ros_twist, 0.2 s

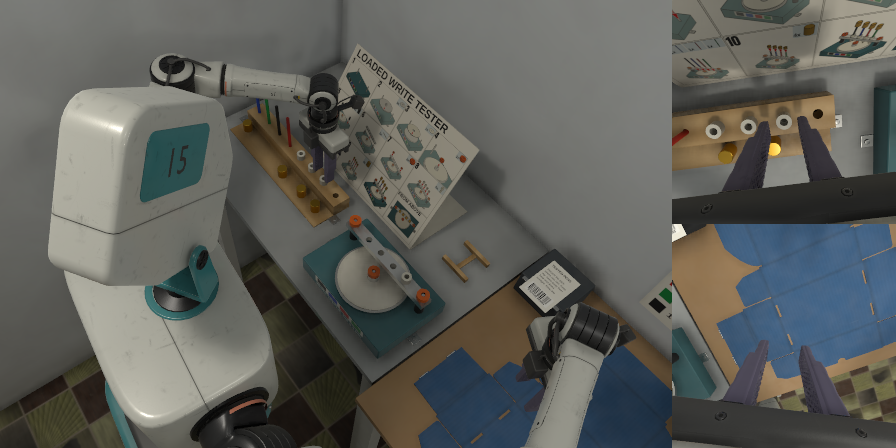R 497 -349 1040, 1 1 -100, -43 -90 -1, 40. L 507 332 906, 1 0 -100, 8 -100 0, 36. Base. Camera 41 -422 1997, 31 46 -83, 85 -53 2

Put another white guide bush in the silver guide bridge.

right_twist: {linear: {x: 0.000, y: 0.000, z: 0.000}, angular: {x: 0.00, y: 0.00, z: 0.00}}
right_gripper: {position: 0.040}
left_twist: {linear: {x: 0.004, y: -0.001, z: -0.095}, angular: {x: 0.00, y: 0.00, z: 0.00}}
left_gripper: {position: 0.036}
cmd_vel: {linear: {x: 0.000, y: 0.000}, angular: {z: 0.00}}
